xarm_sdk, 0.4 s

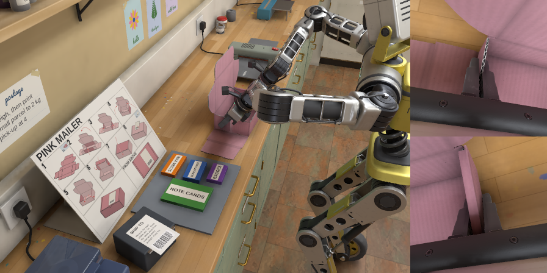R 508 -80 22, 56 0 -83, -1 -100 -1, 14. L 533 129 34, 59 0 -80, 0 -100 0, 2. Base. Camera 132 1244 862, 31 -74 -60, -92 -39 0
right.set_servo_cartesian([508.4, -79.6, 22.0, -179.5, -34.3, -0.7])
right.set_gripper_position(105)
left.set_servo_cartesian([533.1, 128.7, 33.9, 180.0, -36.5, -0.1])
left.set_gripper_position(16)
base.move(0.0, 0.0, 0.0)

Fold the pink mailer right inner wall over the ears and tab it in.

right.set_servo_cartesian([510.6, -80.7, 15.6, -180.1, -34.9, -0.4])
left.set_servo_cartesian([533.1, 128.8, 28.2, 180.1, -35.4, -0.2])
left.set_gripper_position(155)
